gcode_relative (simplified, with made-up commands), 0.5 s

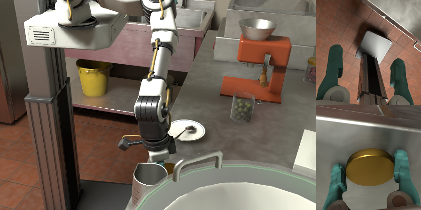R 364 -508 939, 17 4 -98, -26 97 0, 72. L 329 270 1224, 14 2 -99, 17 -99 0, 72. Camera 411 -1220 1533, -8 87 -48, 99 10 3

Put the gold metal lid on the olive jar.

T1 G91 G1 X0.0 Y0.0 Z0.0 A0.1 B0.1 C0.5 S64.0
